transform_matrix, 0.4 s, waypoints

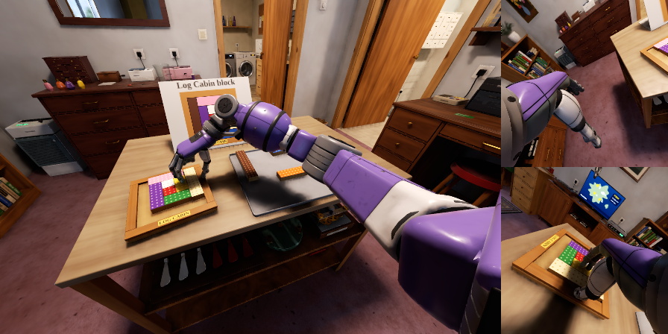R 613 -130 49, 1 21 -98, 13 97 21, 48, tips 14 15 124, 24 77 126, 6 79 126, -11 42 59. L 462 353 246, 0 0 -100, -100 0 0, 96, tips 15 12 123, 21 -106 124, 4 -106 125, -12 -107 122. Base. Head -35 37. Camera 199 -50 376, 65 -46 -61, -58 -81 0
right matrix: -0.992 0.126 0.015 0.613 0.126 0.970 0.208 -0.130 0.012 0.208 -0.978 0.049; gripper: 0.048; thumb: 0.014 0.015 0.124; index: 0.024 0.077 0.126; middle: 0.006 0.079 0.126; ring: -0.011 0.042 0.059
left matrix: 0.000 -1.000 0.000 0.462 -1.000 0.000 0.000 0.353 0.000 0.000 -1.000 0.246; gripper: 0.096; thumb: 0.015 0.012 0.123; index: 0.021 -0.106 0.124; middle: 0.004 -0.106 0.125; ring: -0.012 -0.107 0.122
base: 0.000 0.000 0.000
head: -0.619 0.653

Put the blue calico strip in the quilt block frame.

right matrix: -0.969 0.245 0.036 0.612 0.247 0.950 0.192 -0.149 0.012 0.195 -0.981 0.086; gripper: 0.054; thumb: 0.015 0.012 0.124; index: 0.024 0.081 0.126; middle: 0.006 0.081 0.126; ring: -0.010 0.040 0.065
